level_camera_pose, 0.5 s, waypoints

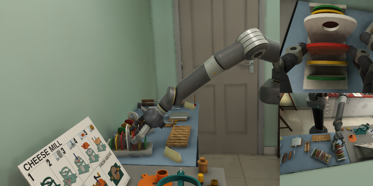R -62 475 1247, -71 70 11, 12 -3 99, 78, tips 0 -49 176, 30 73 178, 0 52 178, -30 73 178. Base. Camera 1395, -2 20 98, 100 8 0
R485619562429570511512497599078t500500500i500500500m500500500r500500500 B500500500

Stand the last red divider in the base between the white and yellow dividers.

R485619562429570510512498599092t500490500m500507500
